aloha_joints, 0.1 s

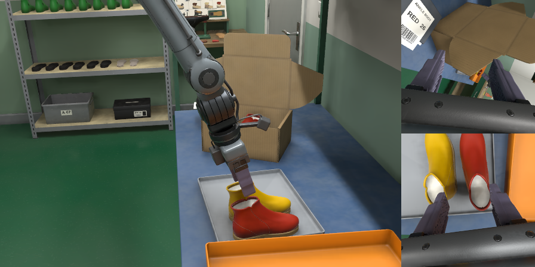R joints 18 90 -78 91 -12 -1 -90, 284 -611 144, 30 0 -95, 0 -100 0, 62. L joints 6 77 -54 124 -8 3 -47, 356 187 281, 42 -74 -53, 26 -46 85, 68. Torso joints 644. Base. Camera 0 -1460 653, 20 90 -39, 97 -23 -4
[0.100, 1.343, -0.937, 2.162, -0.134, 0.045, -0.812, 0.72, 0.316, 1.577, -1.362, 1.592, -0.216, -0.011, -1.568, 0.66, 0.644, 0.000, 0.000, 0.000]

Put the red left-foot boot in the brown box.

[0.100, 1.344, -0.937, 2.162, -0.134, 0.045, -0.812, 0.72, 0.321, 1.564, -1.352, 1.533, -0.260, 0.031, -1.582, 0.66, 0.644, 0.000, 0.000, 0.000]
